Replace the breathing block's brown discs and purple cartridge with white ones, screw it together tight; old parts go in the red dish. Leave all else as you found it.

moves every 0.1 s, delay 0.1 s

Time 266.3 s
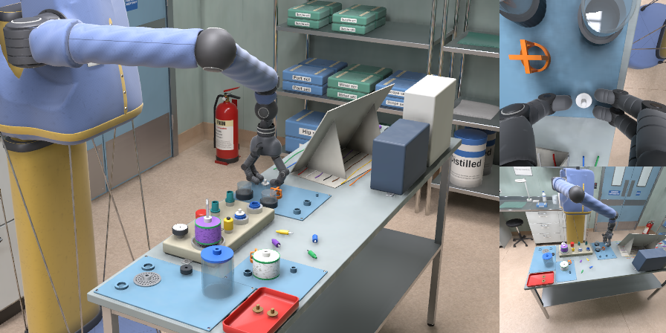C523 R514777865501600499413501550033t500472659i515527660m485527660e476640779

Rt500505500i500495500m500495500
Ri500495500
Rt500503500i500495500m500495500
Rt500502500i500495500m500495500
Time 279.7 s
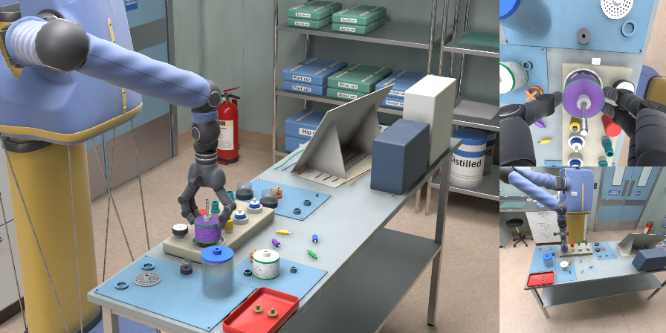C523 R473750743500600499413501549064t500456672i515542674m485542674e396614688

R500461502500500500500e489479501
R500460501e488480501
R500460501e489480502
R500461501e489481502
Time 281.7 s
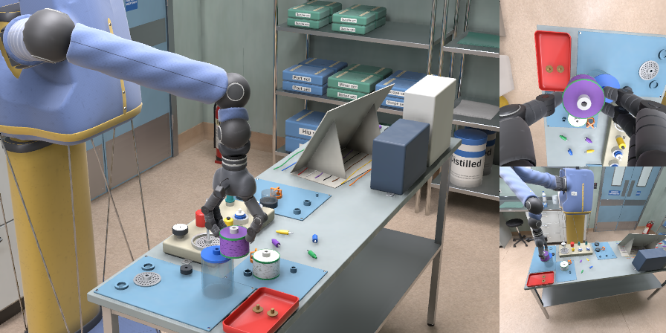C523 R494733684500600501413499549064t500456672i515543674m485543674e390608688

R517531453
R516533454e525540503
R515533456e525544504
R511532466e524538506
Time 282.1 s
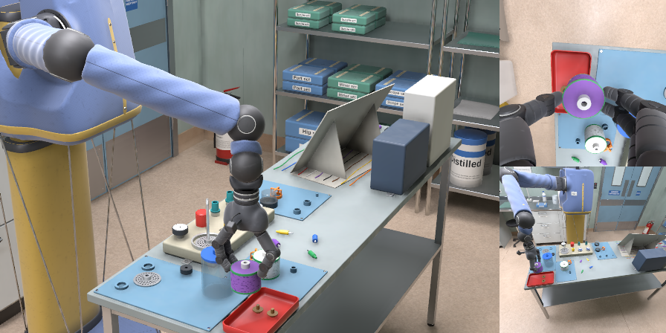C523 R501746664500600500413499549064t500456672i515543674m485543674e400620689

R508527479e521528507
R504517491e513516505
R502506499
hold
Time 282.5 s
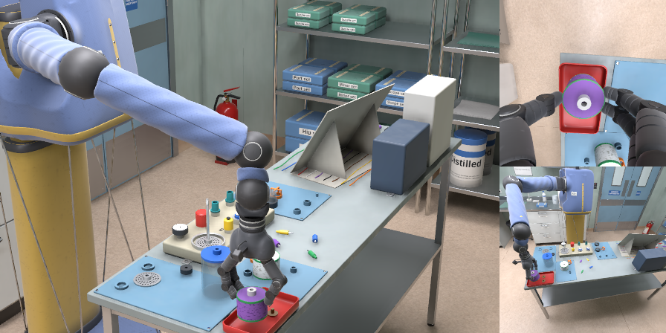C523 R504757655500600500413500549064t500456672i515543674m485543674e407630691

R499498502
hold
hold
R500506499
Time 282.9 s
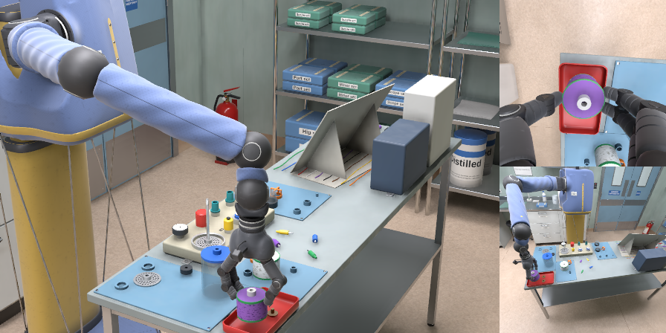C523 R504757655500600499413501549064t500456672i515543674m485543674e406630691

R499513498
R499516500e506522501
R500512501e503524499
R499509502
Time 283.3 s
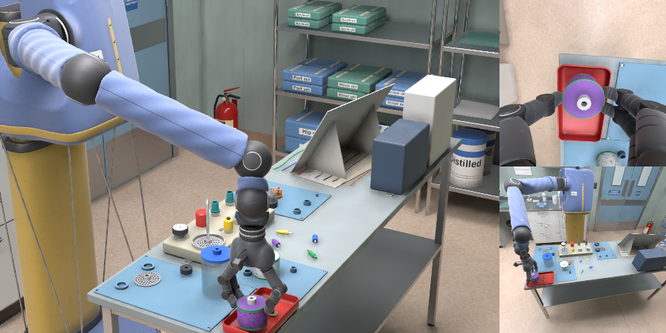C523 R504762654500600499413500549064t500456672i515543674m485543674e407634691

R499505502
R499501502
hold
hold
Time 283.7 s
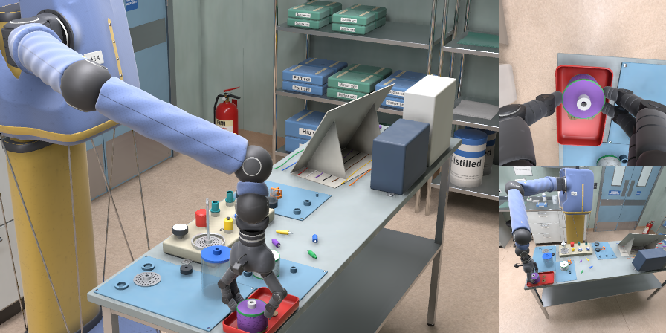C523 R504765654500600499413500549064t500456672i515542674m485542674e407638691

R500498501
hold
hold
hold
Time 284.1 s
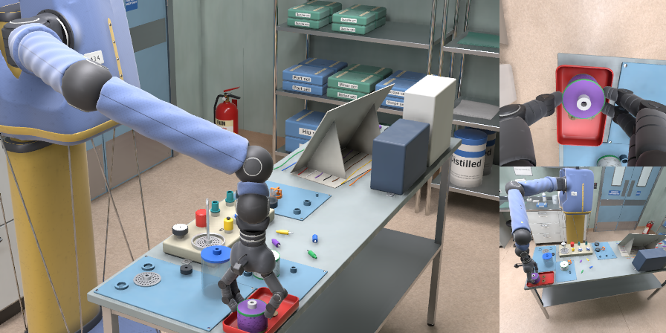C523 R504765654500600500413500549064t500456672i515542674m485542674e408638691

R499497502
hold
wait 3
Rt500506499i500496499m500496499
Rt500499500i500499500m500499500
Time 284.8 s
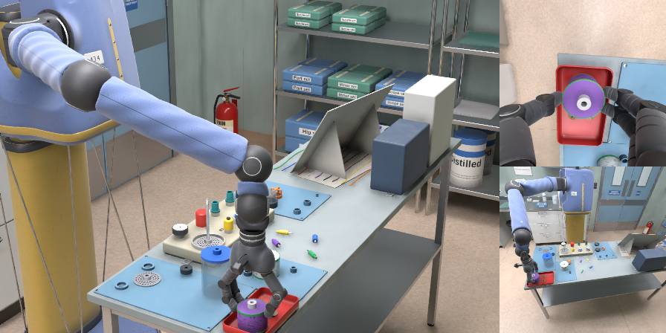C523 R504764654500600499413500549064t500456672i515542674m485543674e407638691

Rt500498503i500501503m500501503
Rt500497504i500503504m500503504
Rt500497504i500504504m500504504
R499499501t500494503i500507502m500507502
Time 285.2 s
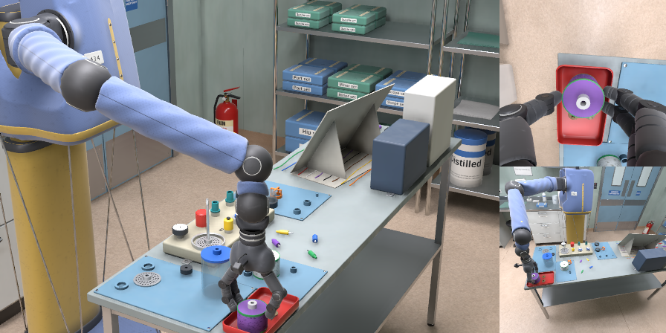C523 R504764654500600499413501549070t500452675i515545677m485545677e407638691

Rt500495501
hold
R500498502i500502500
Rt500499500
R499495502m500501500
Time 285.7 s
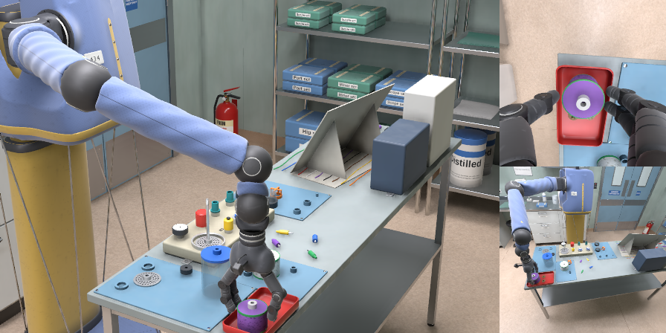C523 R504765654500600499413501549081t500447677i515551678m485551678e407638691

R498489502
R499483502
R499482502
R500485501
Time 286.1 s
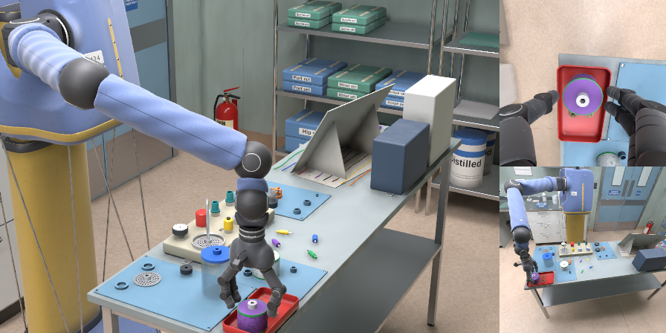C523 R504761654500600499413501549082t500447677i515551678m485551678e406636690

R500491501
hold
hold
hold
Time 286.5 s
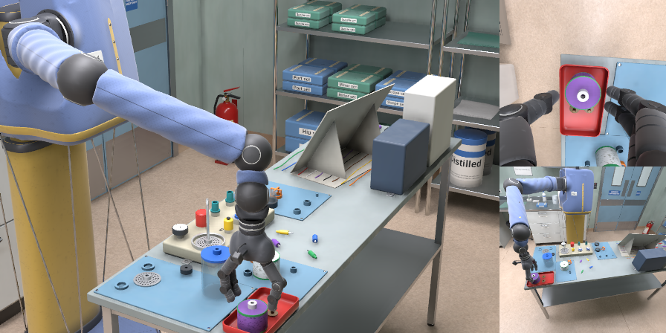C523 R504758654500600499413501549082t500447677i515551678m485551678e406634690

R500487505t500499500i500502500m500502500
R501476511
R504470526500498500500
R506474542500496500500
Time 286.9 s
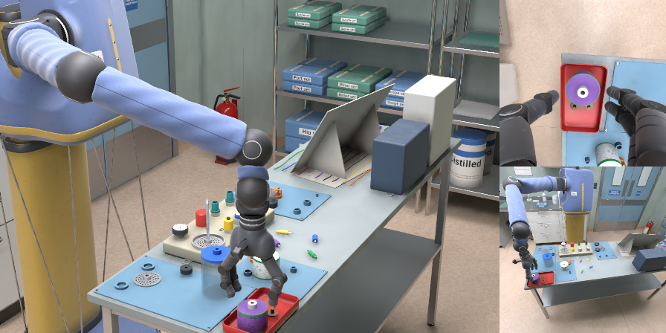C523 R504754656500600499413501549084t500446677i515552678m485553678e405631690

R508478554500496500500
R508481558500496500500e505488504
R509483560501495500500
R509488561501495501500
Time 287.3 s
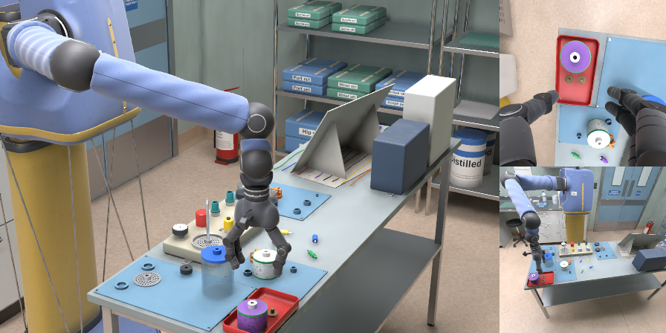C523 R507744675501600498410502545085t500446677i515553678m485553678e403625690

R509498561501495501500
R509509560501495500500
R508517558501496500500e520511509
R507521553500496500500e521512510
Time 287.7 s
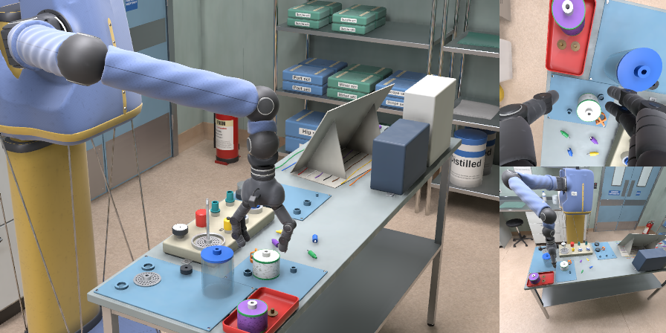C523 R511744700501600499407501538085t500446677i515553678m485553678e407624692

R505524540500497500500e518516508
R502525523501498500500e511518504
R501516509
R500508503
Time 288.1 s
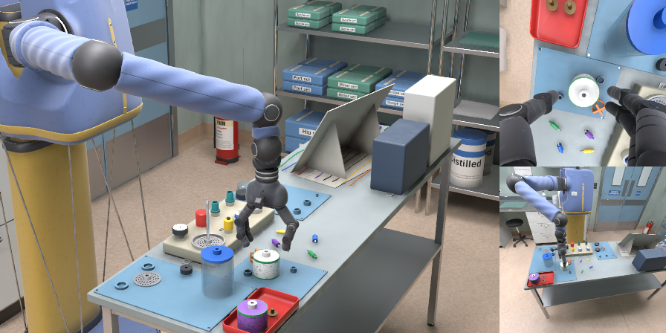C523 R513754716500600499406501534085t500446677i515553678m485553678e414628695

hold
hold
hold
hold
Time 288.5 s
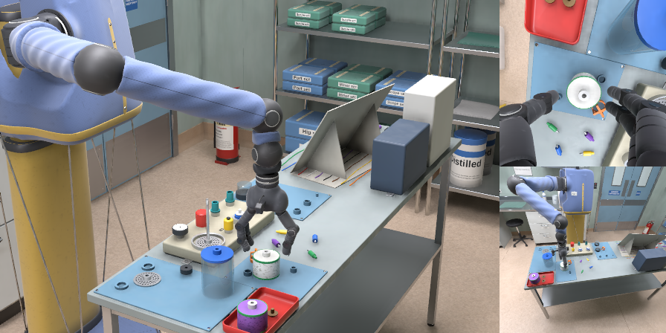C523 R513756717501600499406501534085t500446677i515553678m485553678e414630696

R499498501
R499498500
hold
hold
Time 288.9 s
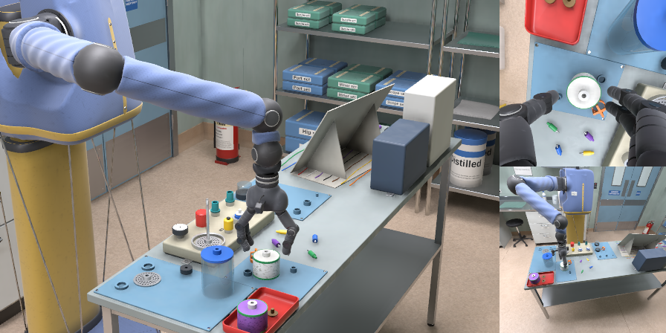C523 R513756717501600500406501534085t500446677i515553678m485553678e414630695

hold
R499507503
R499516503
R499521502
R499519501
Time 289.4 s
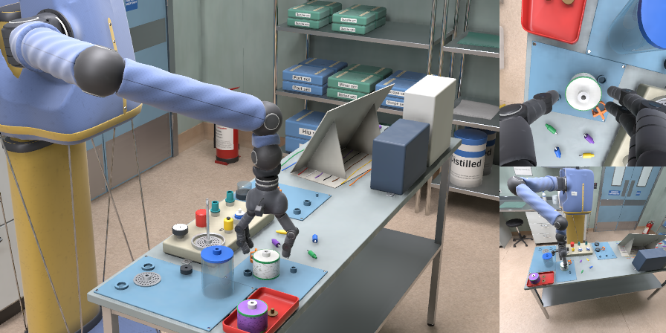C523 R513759717501600500406501534085t500446677i515553678m485553678e415632696

R499511502
R499502502
R499498502
hold
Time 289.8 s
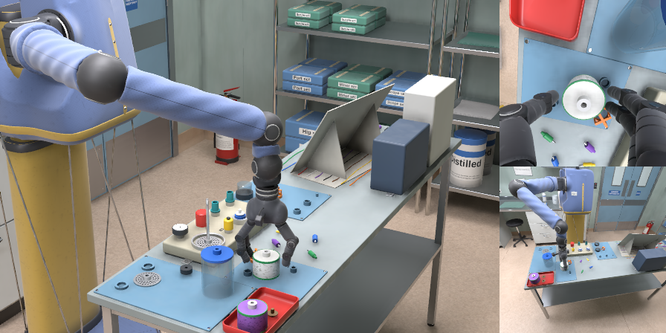C523 R513765717500600500406501534085t500446677i515553678m485553678e415635696

Rt500504500i500496500m500496500
Rt500505500m500495500
Ri500495500
Rt500505498i500495499m500495499
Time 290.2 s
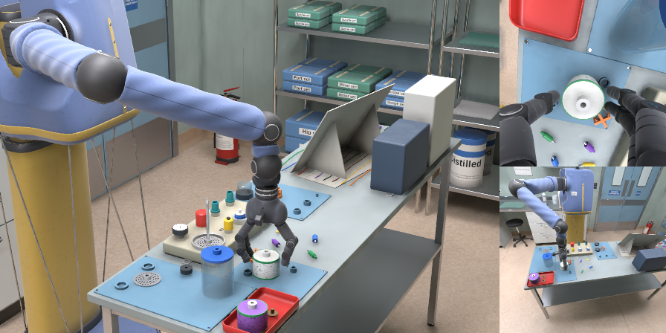C523 R513765717501600499406501534080t500448677i515551678m485551678e415635696

Rt500505496i500495497m500495497
Rt500505495i500495495m500495495
Rt500505493i500495493m500495493
Rt500501500i500496493
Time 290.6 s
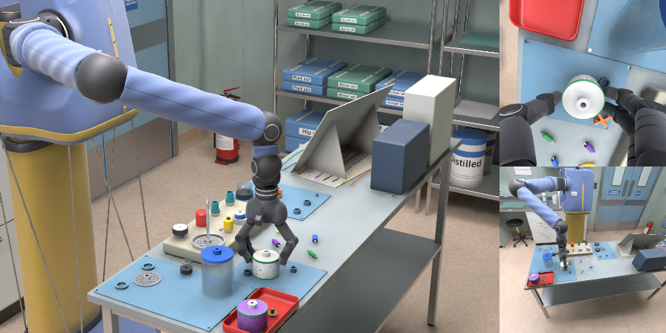C523 R513765717501600499406501534068t500454673i515544676m485544676e415635696

Rt500501500i500501500m500499500
Rt500505500i500499502m500497502
Rt500511498i500496503m500494502
Rt500513497i500491500m500491499
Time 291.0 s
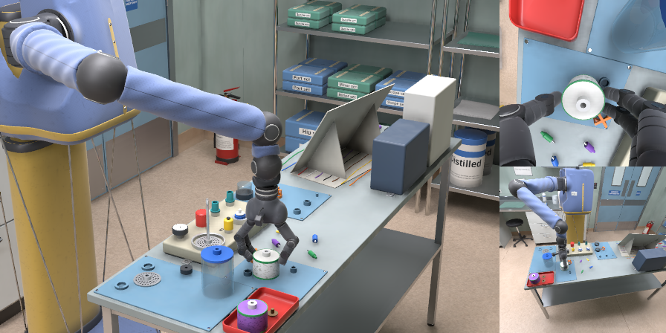C523 R513765717501600499406501534067t500455672i515543673m485544673e415635696

Rm500491499
Rt500511497i500492498m500490498
hold
hold
R499486502
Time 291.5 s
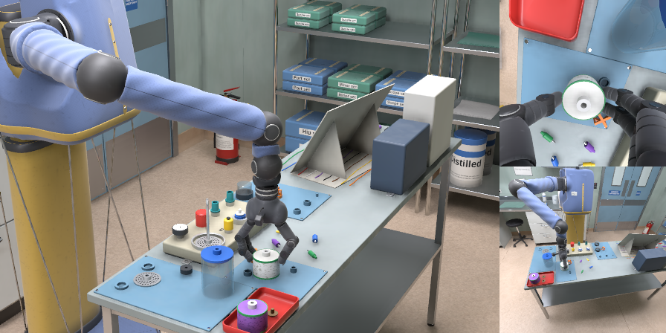C523 R513765717500600500406501534063t500457671i515542673m485543674e415635696

R497473503
R490459508500501500500
R480452515500503500500e483475493
R472450521500504500500e477473491
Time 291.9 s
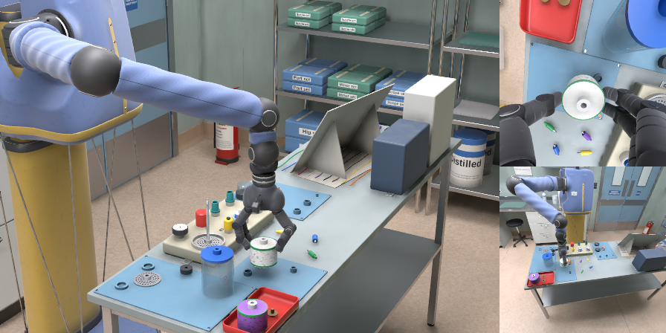C523 R510754719501600500406501535063t500457671i515542673m485543674e412630694

R466452523500505501500e474476490
R464454525500505501500e474478491
R465453526500505501500e474477492
R464454526500505501500e474478493
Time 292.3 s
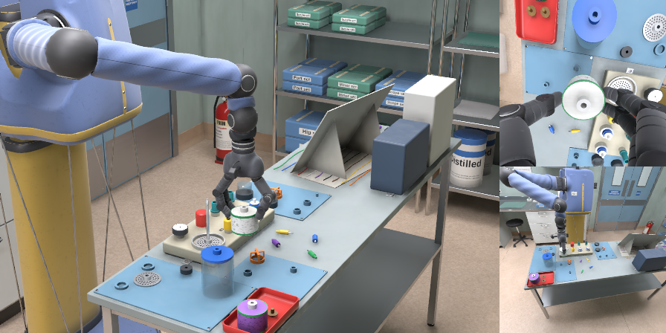C523 R496735728502600499409502541063t500457671i515542673m485543674e401619690

R464456526501504501500e476479495
R462462527501504501500e477467500
R462470527501504502500e480456505
R468485524500504502500e486469504
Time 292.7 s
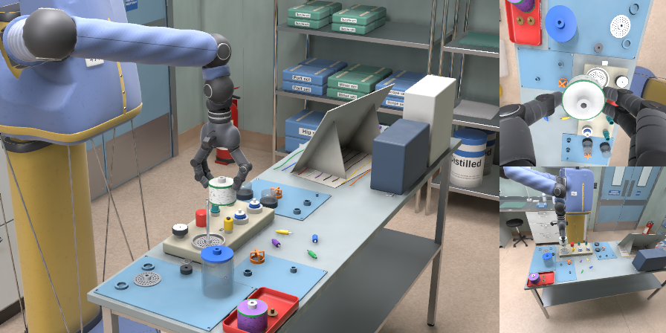C523 R481719738502600499412502547063t500457671i515542673m485543674e390607688

R476498518e491490500
R487505510501501501500e495503498
R495503504
R499500502
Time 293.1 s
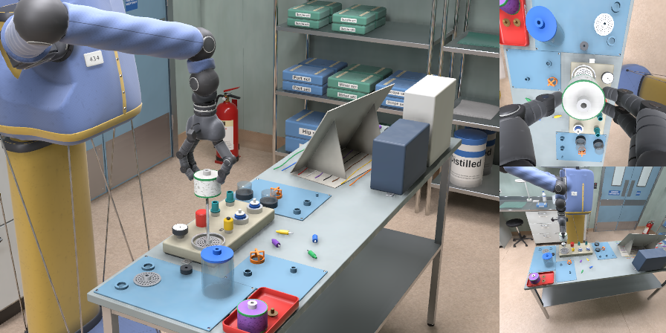C523 R473718743501600499413501549063t500457671i515542673m485543674e386600689

hold
hold
hold
hold
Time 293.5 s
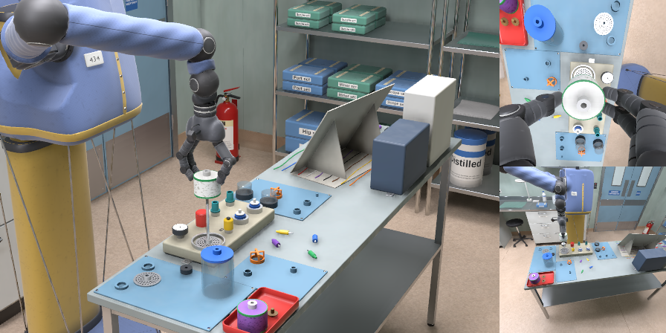C523 R473718743501600499413501549063t500457671i515542673m485543674e386600689

R500500501
R499501501
R499502502
R499502502
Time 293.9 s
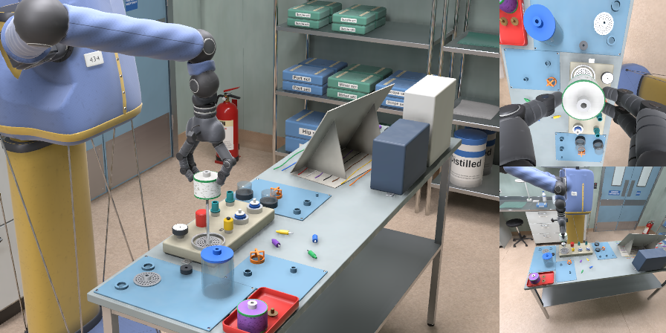C523 R473719743501600500413501549063t500457671i515542673m485543674e386600689

R500503502500500501500
R500503502
R500503502i500492497
R499503501
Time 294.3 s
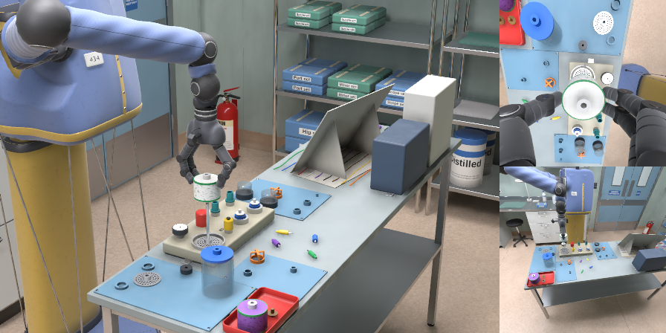C523 R473721744500600500413500549063t500457671i515542673m485543674e387601689

R499503501
R499503501
R500503502
R500504502
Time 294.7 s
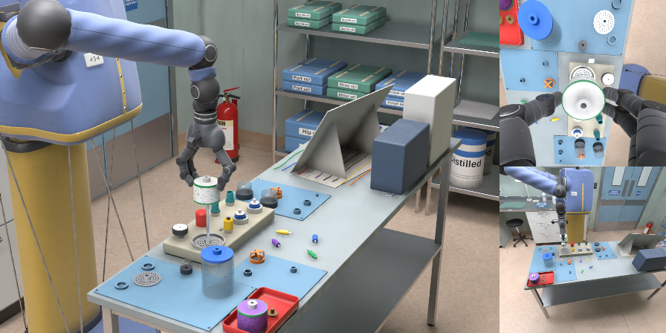C523 R472723743500600500413500549063t500457671i515542672m485543674e387602688

R500504502
R499504501
R499502501
hold
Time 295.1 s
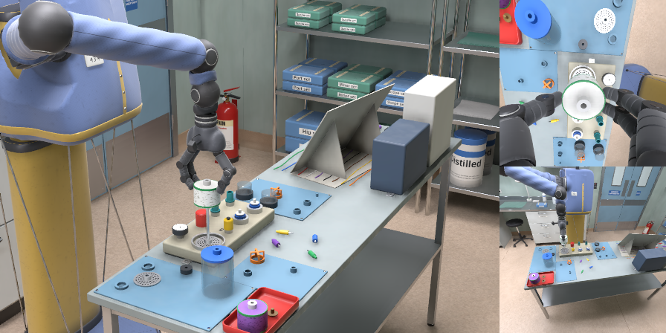C523 R473726743500600500413500549063t500457671i515542672m485543674e388604688

hold
R500507502
R500517502e503511497
R499524502e505515497
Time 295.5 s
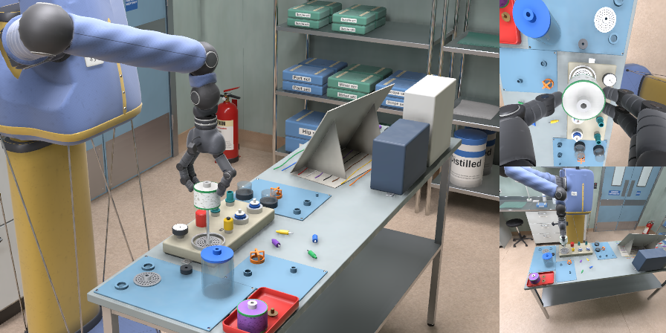C523 R473728744500600500413500549063t500457671i515542672m485543674e388605688

R499524501e504515497
R499525501e504516497
R499524502e504516497
R499524502e504517497
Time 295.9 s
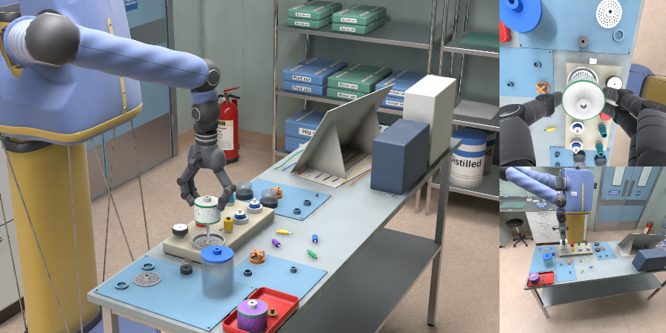C523 R473739743499600500413500549063t500457671i515542672m485543674e391611687

R499524502e505517498
R499523502e504516498
R500520502e503514498
R499514502e501511498
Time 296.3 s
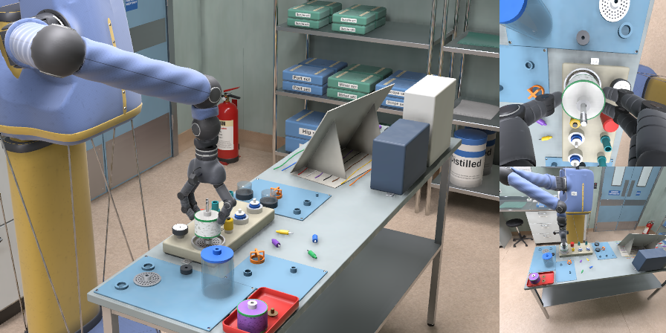C523 R473750743499600500413500549063t500456671i515541672m485543673e394617687

R499507502e500507498
R499502502e500504499
Re499503499
R500499502500500500500
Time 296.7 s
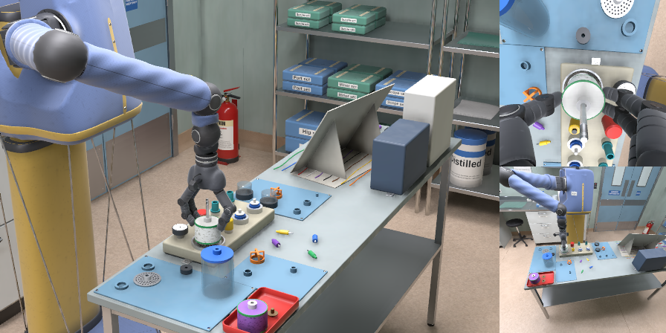C523 R473753743500600500413500549063t500456671i515541672m485543673e395619687

hold
Rt500508498i500494499m500494499
Rt500503500i500498500m500498500
Rt500499501i500501501m500501501
Rt500498504i500502504m500502504
Rt500497506i500503506m500503505
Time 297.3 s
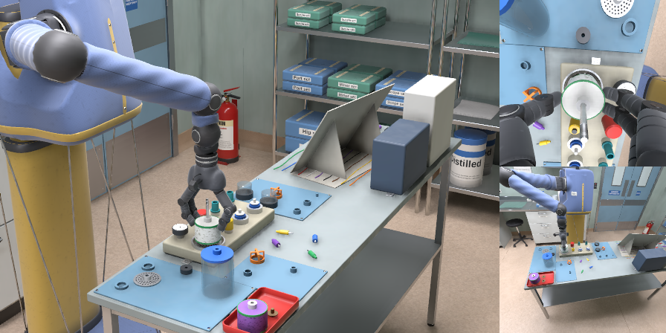C523 R473753743500600500413500549066t500454672i515542673m485544674e395620687

Rt500496505i500504505m500504504
R499499501t500492502i500508502m500507501
Rt500494500m500506500
Ri500506500
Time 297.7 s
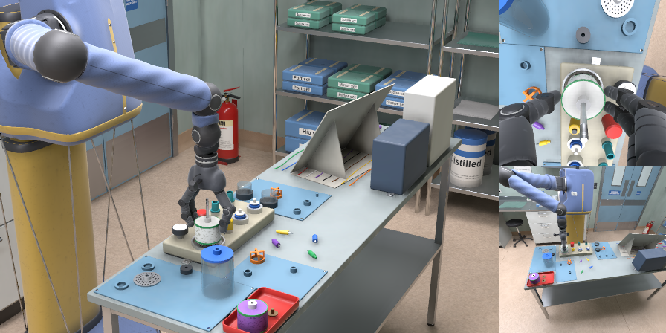C523 R473753744500600500413500549078t500448677i515549678m485550678e395620687

hold
R500497501
R500491501
R500485501
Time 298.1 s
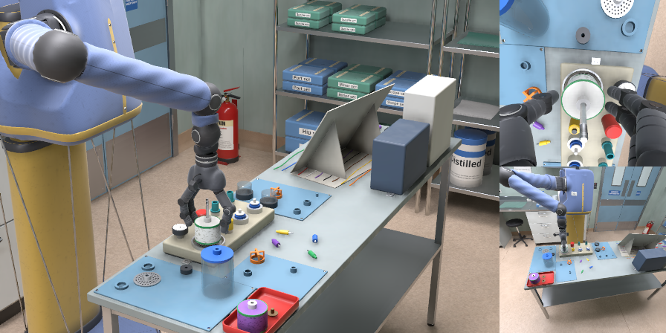C523 R473753743500600500413500549084t500446677i515553678m485552678e395620687

R500481502
R500481502
R500486501
R499493501
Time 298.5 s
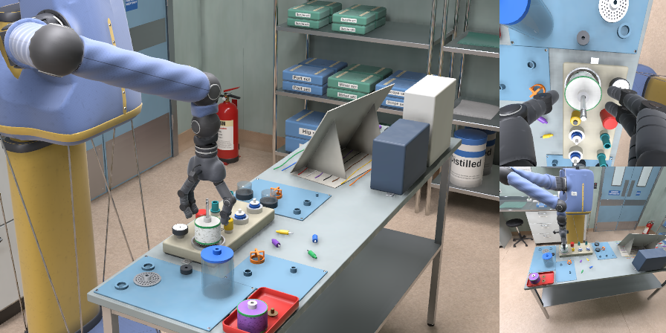C523 R473746744500600500413500549084t500446677i515553678m485553678e393616687

R499497501
hold
hold
R500487502t500508497i500492497m500492497e497493500
R500475502t500512491i500488491m500488491e493485500
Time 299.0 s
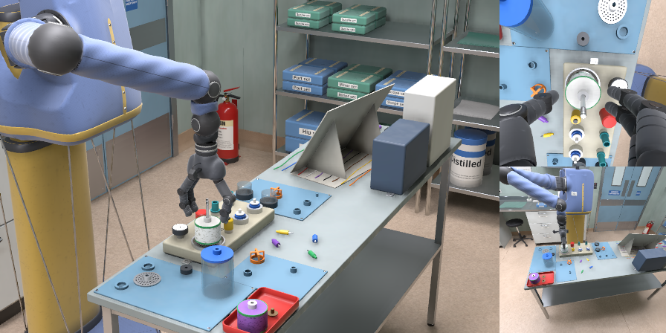C523 R472745743500600500413500549084t500446677i515553678m485553678e392616687

R500461501t500512489i500488489m500488489e490480501
R498456500t500512486i500487485m500487485e487478501
R493460495t500511489i500488489m500489489e480481498
R484472487i500489494m500489494e473489494
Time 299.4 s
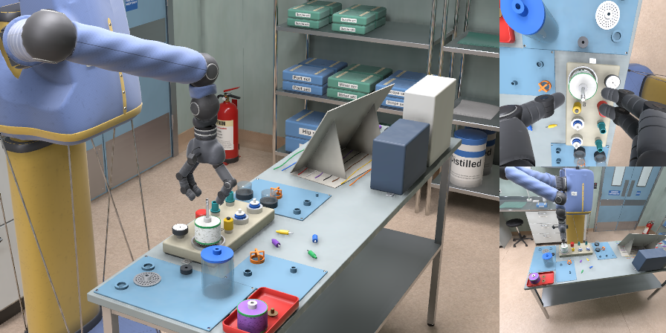C523 R472732743500600500413500549056t500460666i515538667m485538667e389607687

R473489477i500492498m500492498e462500488
R465503470t500503500e455510484
R462518467t500503500e455517484
R464528470t500494504e458521485
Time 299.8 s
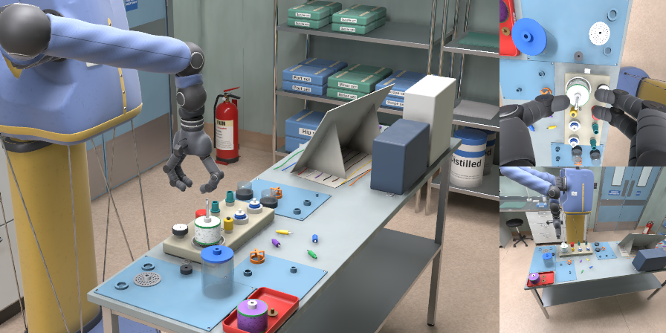C523 R462726734500600500413500549036t500469658i515527660m485527660e374606683

R467536473499501500500t500501499i500497499m500497499e464526487
R470540475t500502499i500499500m500499500e466528488
R470542476t500507497i500497499m500497499e468528490
R471541476t500504500i500501501m500501501e467527491
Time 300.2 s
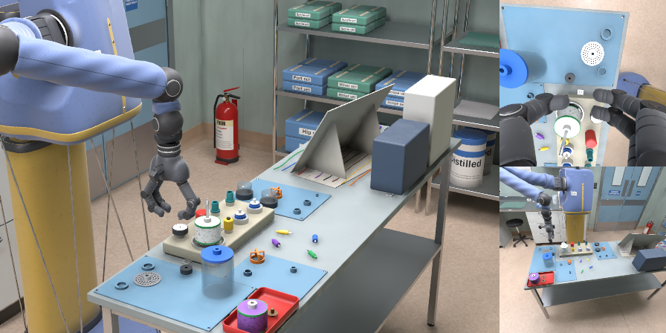C523 R449740721500600500413500550033t500469659i515524660m485524660e359615678

R471540476i500501500e469525493
R473539478499500499500
R480535484i500501500m500501500e475530495
R488528491e483528496
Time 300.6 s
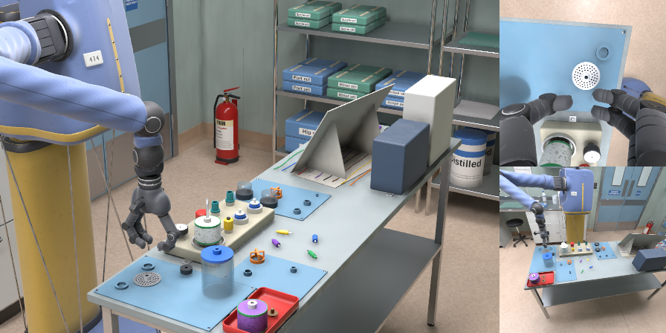C523 R437758711500600500413500550030t500473659i515525660m485525660e347625675

R495516497e492519498
R498506500e499506500
Re498503500
hold
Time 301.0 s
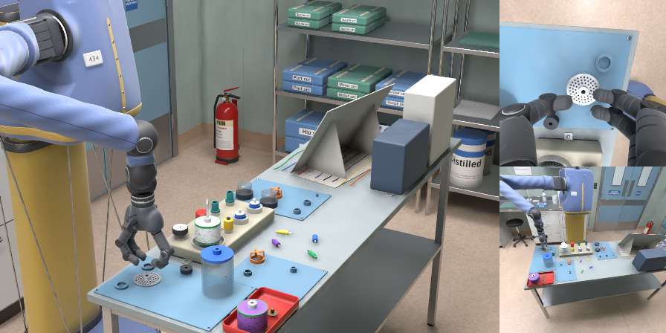C523 R434767708500600499413501550030t500473659i515525660m485525660e344633674

hold
hold
R500509501e499512499
R500520501e501521499
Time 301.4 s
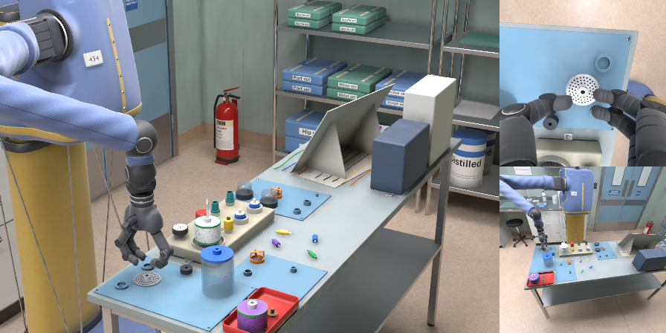C523 R434767708501600499413501550030t500473659i515525660m485525660e343633674

R499526501e502521499
R500522501e504517500
R500512501e502510500
R500504502e500505500
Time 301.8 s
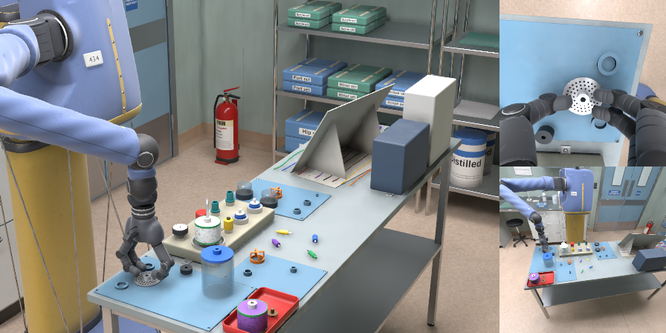C523 R434776708500600499413500550030t500473659i515525660m485525660e345640674

Re499500500
R499499502
Rt500505500i500496500m500496500
Ri500495500m500495500
